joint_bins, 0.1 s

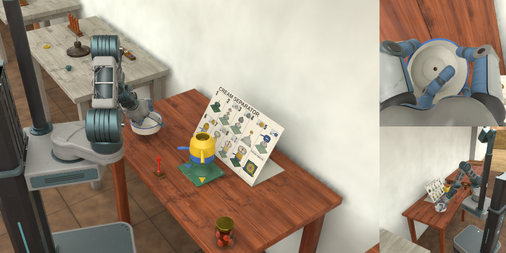R joints 40 -118 36 125 16 -12 118, 370 308 83, 37 44 -82, 76 -65 0, 138, tips 0 -73 156, 52 0 158, 0 84 157, 18 0 125. Torso joints 553. Base. Camera 197 -1358 1216, 18 80 -58, 98 -22 0

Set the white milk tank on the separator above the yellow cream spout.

132 129 114 134 127 136 125 196 128 128 128 128 128 128 128 128 128 128 128 128 128 128 128 128
